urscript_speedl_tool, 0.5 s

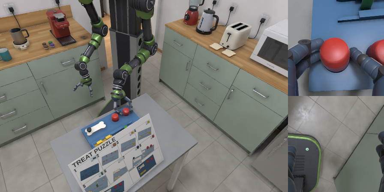R -466 1105 1117, -33 92 -20, -93 -29 21, 126, tips 0 -75 146, 12 74 147, -12 74 147. L -79 917 767, 45 70 -56, -85 14 -50, 40, tips 0 29 145, 12 -27 146, -12 -30 146. Base. Camera 1826, 3 71 70, 100 -4 0

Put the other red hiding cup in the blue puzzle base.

speedl(in_tool([-0.001, 0.001, 0.000, 0.00, 0.00, 0.00]), a=5) # right
rq_move(0) # right
set_thumb([0.000, 0.000, 0.000]) # right
set_index([0.000, 0.000, 0.000]) # right
set_middle([0.000, 0.000, 0.000]) # right
speedl(in_tool([-0.016, 0.002, 0.000, 0.06, 0.29, -0.01]), a=5) # left
rq_move(204) # left
set_thumb([0.000, 0.002, 0.000]) # left
set_index([0.000, -0.002, 0.001]) # left
set_middle([0.000, 0.000, 0.000]) # left
set_base([0.000, 0.000, 0.000])
